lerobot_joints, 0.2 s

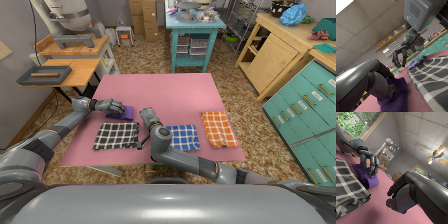R joints 12 18 -67 111 -38 -55 62, 451 121 183, 48 22 -85, 76 38 53, 6, tips 17 35 123, 25 58 125, 6 58 125, -14 59 121. L joints 27 52 -43 48 -29 95 61, 503 278 155, -4 -72 -70, 1 70 -72, 3, tips 18 -43 121, 25 -61 125, 6 -63 125, -13 -56 122. Torso joints 635. Base. Head 0 54. Camera 123 0 696, 58 0 -81, 0 -100 0
{"right_j1.pos": 12.5, "right_j2.pos": 18.0, "right_j3.pos": -66.6, "right_j4.pos": 111.2, "right_j5.pos": -38.2, "right_j6.pos": -55.2, "right_j7.pos": 61.6, "right_grip.pos": 7, "right_thumb_x.pos": 17.2, "right_thumb_y.pos": 35.4, "right_thumb_z.pos": 123.2, "right_index_x.pos": 24.5, "right_index_y.pos": 58.5, "right_index_z.pos": 124.8, "right_middle_x.pos": 5.6, "right_middle_y.pos": 58.3, "right_middle_z.pos": 124.5, "right_ring_x.pos": -13.6, "right_ring_y.pos": 58.8, "right_ring_z.pos": 121.3, "left_j1.pos": 26.9, "left_j2.pos": 52.3, "left_j3.pos": -43.3, "left_j4.pos": 47.9, "left_j5.pos": -28.9, "left_j6.pos": 94.9, "left_j7.pos": 60.5, "left_grip.pos": 3, "left_thumb_x.pos": 17.8, "left_thumb_y.pos": -42.7, "left_thumb_z.pos": 120.5, "left_index_x.pos": 24.8, "left_index_y.pos": -61.1, "left_index_z.pos": 124.6, "left_middle_x.pos": 5.6, "left_middle_y.pos": -62.8, "left_middle_z.pos": 125.3, "left_ring_x.pos": -13.3, "left_ring_y.pos": -55.9, "left_ring_z.pos": 121.7, "t1.pos": 635.0, "forward.pos": 0.0, "left.pos": 0.0, "turn_left.pos": 0.0, "pan.pos": 0.0, "tilt.pos": 54.3}

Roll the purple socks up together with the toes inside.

{"right_j1.pos": 12.5, "right_j2.pos": 18.0, "right_j3.pos": -66.6, "right_j4.pos": 111.2, "right_j5.pos": -38.2, "right_j6.pos": -55.2, "right_j7.pos": 61.5, "right_grip.pos": 7, "right_thumb_x.pos": 17.3, "right_thumb_y.pos": 35.3, "right_thumb_z.pos": 123.2, "right_index_x.pos": 24.2, "right_index_y.pos": 57.8, "right_index_z.pos": 125.1, "right_middle_x.pos": 5.6, "right_middle_y.pos": 58.5, "right_middle_z.pos": 124.6, "right_ring_x.pos": -14.0, "right_ring_y.pos": 59.0, "right_ring_z.pos": 121.3, "left_j1.pos": 25.8, "left_j2.pos": 54.0, "left_j3.pos": -42.5, "left_j4.pos": 50.8, "left_j5.pos": -29.0, "left_j6.pos": 93.0, "left_j7.pos": 61.6, "left_grip.pos": 0, "left_thumb_x.pos": 17.8, "left_thumb_y.pos": -41.6, "left_thumb_z.pos": 120.0, "left_index_x.pos": 24.3, "left_index_y.pos": -57.6, "left_index_z.pos": 123.1, "left_middle_x.pos": 5.6, "left_middle_y.pos": -60.8, "left_middle_z.pos": 123.3, "left_ring_x.pos": -13.9, "left_ring_y.pos": -63.0, "left_ring_z.pos": 121.1, "t1.pos": 635.0, "forward.pos": 0.0, "left.pos": 0.0, "turn_left.pos": 0.0, "pan.pos": 0.0, "tilt.pos": 54.2}
